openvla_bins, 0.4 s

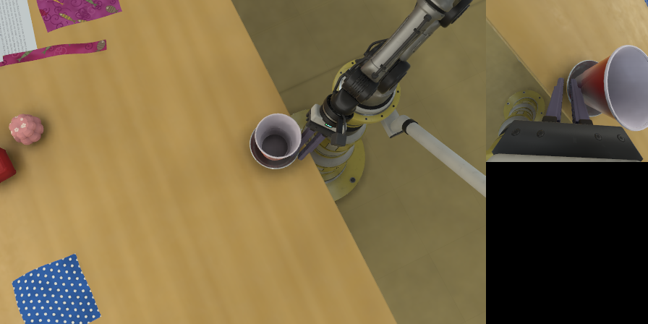R 130 -22 1116, -44 56 70, -89 -37 -26, 13. Camera 1125, 0 -19 -98

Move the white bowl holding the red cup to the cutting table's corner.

128 128 128 128 128 128 0
